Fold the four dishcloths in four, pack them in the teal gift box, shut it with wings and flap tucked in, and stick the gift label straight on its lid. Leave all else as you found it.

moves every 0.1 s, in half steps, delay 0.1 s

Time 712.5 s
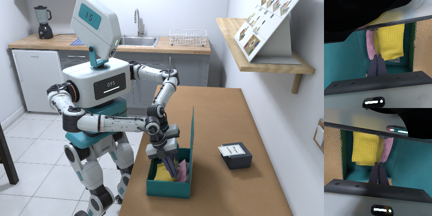C527 R521697475536593497593464492004e422625472 L523696501536593496407537508004e516622576

R517520499 L517518499
R512514500 L512514500
R506508499
R501502498
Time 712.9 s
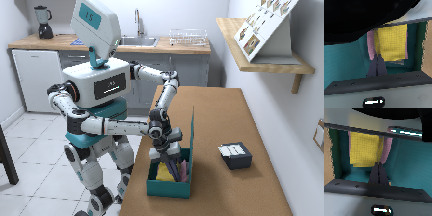C527 R524701475537593497592463491004e425628473 L526700501537593496408537508004e517625576

hold
hold
R500506500 L500504500
R500510500e502500501 L501510498
R501512498e502498501 L503512499e495500492
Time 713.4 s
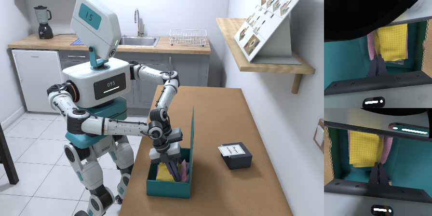C527 R524701474537593497592463491004e425628473 L526700501537593496408537508004e517625576

R503510499500500500517 L502510501500500500516
R507506500 L504504500
R512504500499500497500 L510502499
R510502499501498494500 L510500499498502496500
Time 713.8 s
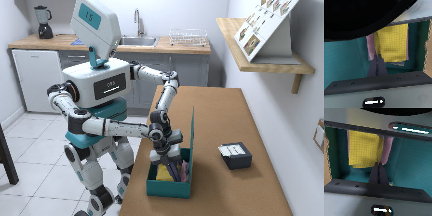C527 R525703474537593497592463491004e426628474 L527702501537593496408537508004e517625576

R503500499502498492500 L506502499497502493500
R506500499502500492500 L507500500498500492500
R509500501500500493500 L510498499500500493500
R510500499 L510498499499500494500
